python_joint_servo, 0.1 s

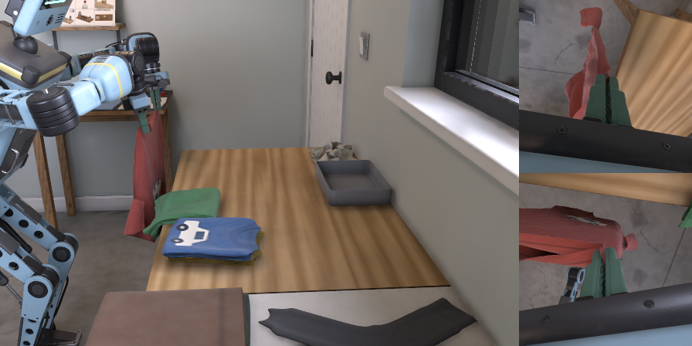R joints 123 40 -78 110 -85 89 -131, 495 -129 180, 11 21 -97, 37 -92 -15, 3. L joints 126 42 -81 110 -85 89 -21, 494 144 180, 12 -17 -98, 99 1 12, 3. Torso joints 363. Base. Camera 771 -1620 602, 5 93 -36, 100 -5 0
right.servo_j([2.154, 0.702, -1.367, 1.918, -1.487, 1.548, -2.280])
right.gripper.move(0.003)
left.servo_j([2.190, 0.728, -1.409, 1.928, -1.476, 1.556, -0.358])
left.gripper.move(0.003)
torso.move(0.363)
base.move(0.000, 0.000, 0.000)

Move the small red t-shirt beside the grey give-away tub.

right.servo_j([2.099, 0.702, -1.394, 1.905, -1.519, 1.512, -2.299])
right.gripper.move(0.000)
left.servo_j([2.138, 0.722, -1.440, 1.906, -1.502, 1.524, -0.378])
left.gripper.move(0.004)
torso.move(0.364)
